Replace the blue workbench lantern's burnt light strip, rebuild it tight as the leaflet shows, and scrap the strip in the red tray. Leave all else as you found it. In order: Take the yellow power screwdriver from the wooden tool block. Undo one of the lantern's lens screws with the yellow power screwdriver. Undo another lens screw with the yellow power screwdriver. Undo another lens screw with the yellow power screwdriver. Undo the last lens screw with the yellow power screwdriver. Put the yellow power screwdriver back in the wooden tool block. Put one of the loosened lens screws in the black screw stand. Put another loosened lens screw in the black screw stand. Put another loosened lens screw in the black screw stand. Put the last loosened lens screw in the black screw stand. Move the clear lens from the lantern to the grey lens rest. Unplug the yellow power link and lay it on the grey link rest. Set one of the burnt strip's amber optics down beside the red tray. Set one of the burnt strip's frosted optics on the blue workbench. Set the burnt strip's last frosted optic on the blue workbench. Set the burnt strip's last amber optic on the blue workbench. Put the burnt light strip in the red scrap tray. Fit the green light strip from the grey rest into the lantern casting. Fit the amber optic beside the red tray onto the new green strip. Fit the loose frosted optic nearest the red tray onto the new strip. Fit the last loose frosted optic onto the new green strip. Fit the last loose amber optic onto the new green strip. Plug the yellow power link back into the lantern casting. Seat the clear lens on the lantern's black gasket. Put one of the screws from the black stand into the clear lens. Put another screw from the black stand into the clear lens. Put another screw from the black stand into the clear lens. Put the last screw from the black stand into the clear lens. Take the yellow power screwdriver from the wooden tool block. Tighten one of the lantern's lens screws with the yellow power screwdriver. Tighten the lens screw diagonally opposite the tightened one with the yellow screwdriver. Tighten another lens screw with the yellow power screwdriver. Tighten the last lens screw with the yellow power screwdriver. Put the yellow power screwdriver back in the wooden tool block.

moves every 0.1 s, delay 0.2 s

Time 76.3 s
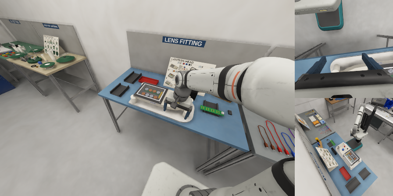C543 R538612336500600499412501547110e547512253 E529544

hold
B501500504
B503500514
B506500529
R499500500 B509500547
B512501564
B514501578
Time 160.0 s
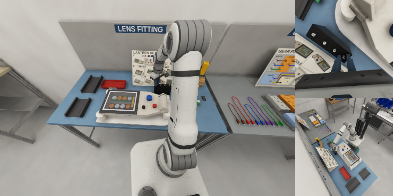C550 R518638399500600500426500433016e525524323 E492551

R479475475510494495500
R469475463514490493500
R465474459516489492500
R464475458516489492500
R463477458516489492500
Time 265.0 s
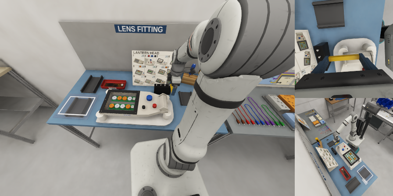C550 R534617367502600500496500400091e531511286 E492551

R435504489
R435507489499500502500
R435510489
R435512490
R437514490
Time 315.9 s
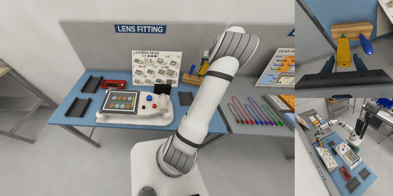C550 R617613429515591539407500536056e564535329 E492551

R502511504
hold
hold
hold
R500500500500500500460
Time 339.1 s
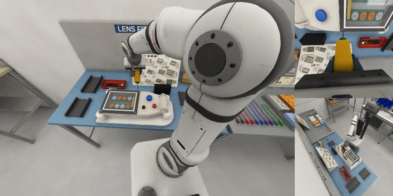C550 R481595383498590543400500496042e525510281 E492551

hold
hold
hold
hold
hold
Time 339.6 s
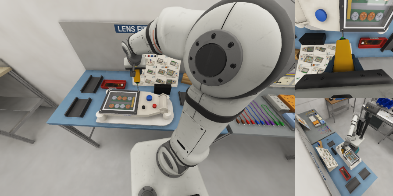C550 R481595383498590543400500495042e525510281 E492551

hold
hold
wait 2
R501504499
R501502499497501500500
R500501499498499500500
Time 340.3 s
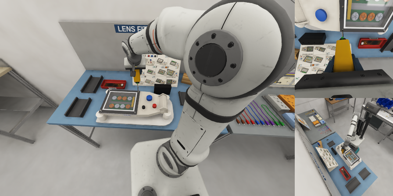C550 R481595383497590543400500494042e526510281 E492551

R500500499498498500500
R500497499498497500500
R499494498498497500500
R497486496
R492482493
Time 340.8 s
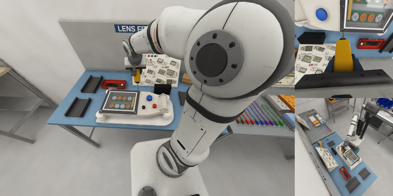C550 R481594382496591541400499491042e526510280 E492551

R477486483500501500500
R461492471
R451495464500501500500
R449496463500501501500
R449497463499502501500
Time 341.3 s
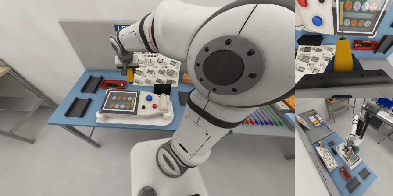C550 R467589372497591541400500492042e526510278 E492551

R449497462
R448496462500501500500
R449496463500501500500
R449497463499502500500
R452498465499502501500
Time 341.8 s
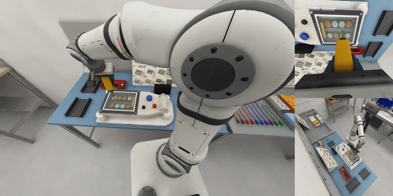C550 R440587352498591542400500494042e518511279 E492551

R463503473
R477508483
R489507492
R496503498500500500500
hold
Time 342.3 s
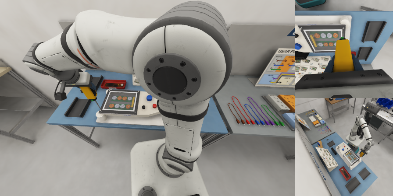C550 R423589340498591541400499496042e508513280 E492551

hold
R500503499
R499507499501501500500
R499508499
R500506499
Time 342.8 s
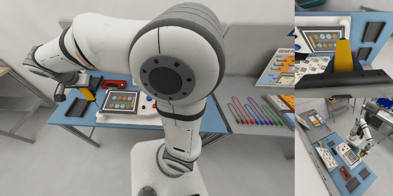C550 R423591340498591542400499497042e507513281 E492551

R501504500
R500503500
R500504500
R500504500
R500505499
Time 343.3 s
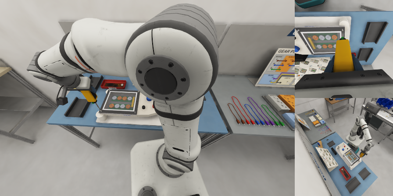C550 R423594340499591542400500497042e506513281 E492551

R500507499
hold
hold
hold
hold
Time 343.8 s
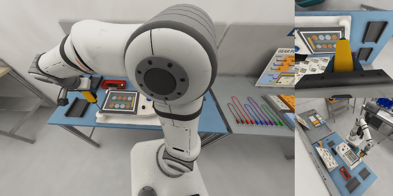C550 R423594340498590543400499497042e506513281 E492551

R500508500
hold
hold
hold
hold
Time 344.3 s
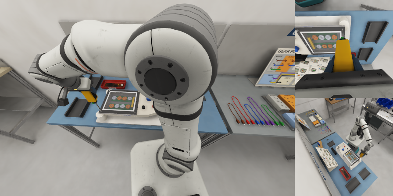C550 R423594340498590543400499497042e506513281 E492551

hold
hold
hold
hold
R499507500
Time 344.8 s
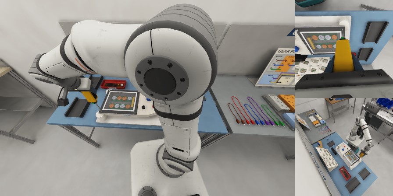C550 R423594340498590543400499497042e506513281 E492551

hold
R500507499
R500507499
hold
hold
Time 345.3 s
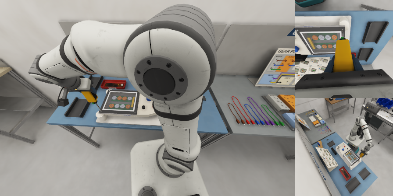C550 R423595340498590543400499497042e506513281 E492551

R500507500
R500507500
hold
hold
hold
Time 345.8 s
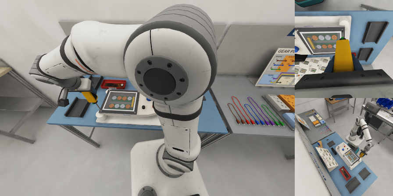C550 R423595340498590543400499497042e506513281 E492551

R500507500
hold
hold
hold
hold
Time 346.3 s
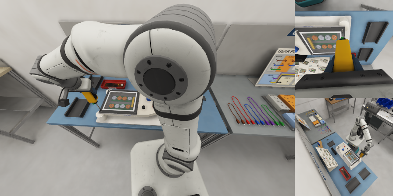C550 R423595340498590543400499497042e506513281 E492551

hold
hold
R500506500
hold
hold
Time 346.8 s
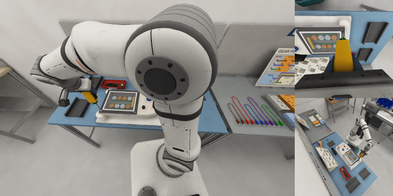C550 R423595340497590544400499495042e506513281 E492551

hold
hold
hold
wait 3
R500504500498501499500
R500501500
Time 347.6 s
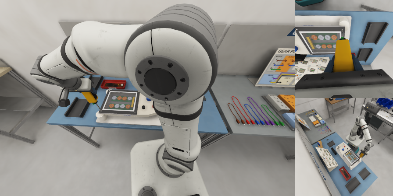C550 R423595340497590543400499495042e506513281 E492551

R500501499498499500500
R500500499499497500500
R500498499499497500500
R500495499498497500500
R500490499
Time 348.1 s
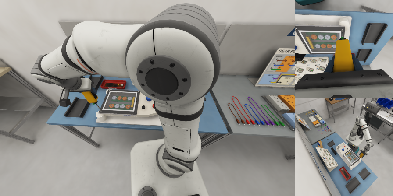C550 R423595340496590543400500492042e507513281 E492551

R501485500
R501484510
R501485523501501500500
R503489539501502500500
R504494552500502500500
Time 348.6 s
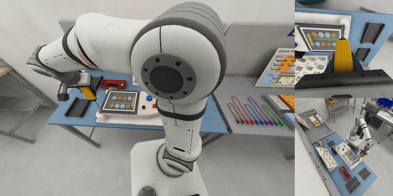C550 R423589344496591541400499491042e508513282 E492551

R504497558500502500500
R504497559501503500500
R504496557501503500500
R504497554
R504503541501501500500
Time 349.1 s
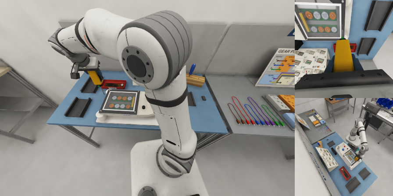C550 R425587374498591541400500496042e500517294 E492551

R502508525501501500500
R501506510
R500502503
hold
hold
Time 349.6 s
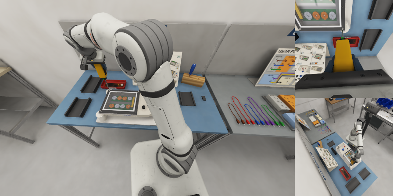C550 R426590386498591542400500497042e496521301 E492551

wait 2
R500504499
R499509499
R499509499
R499505499
R500503499
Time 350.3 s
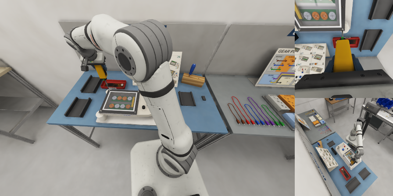C550 R426592386498591542400500497042e496521301 E492551

R500503499
R500504500
R500505500
R500508500
R500510500
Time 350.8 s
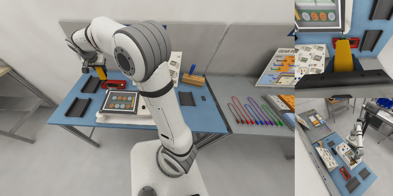C550 R425594386498591542400500497042e495521301 E492551

R501511500
hold
hold
R499512499
hold
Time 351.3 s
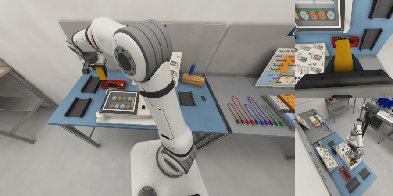C550 R425594386498590544400499497042e495521301 E492551

hold
hold
hold
hold
R499511501
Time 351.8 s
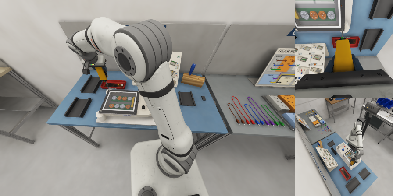C550 R425594386499590544400500497042e495521301 E492551

hold
hold
hold
R499511501
hold
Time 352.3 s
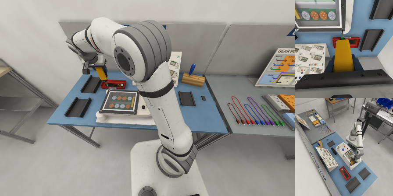C550 R425594386498590543400500497042e495521301 E492551

R500511499498500498500
hold
hold
hold
hold
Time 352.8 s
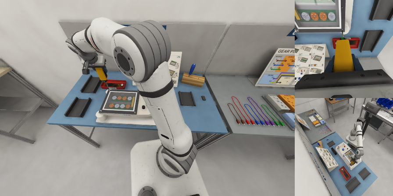C550 R425595386497590544400499497042e496521301 E492551

hold
R499511501
hold
hold
R500509500
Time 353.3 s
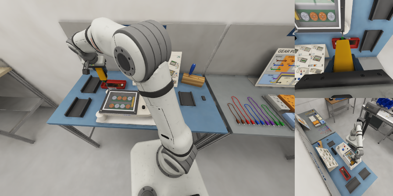C550 R425595386498590543400499497042e495521301 E492551

hold
hold
hold
hold
hold
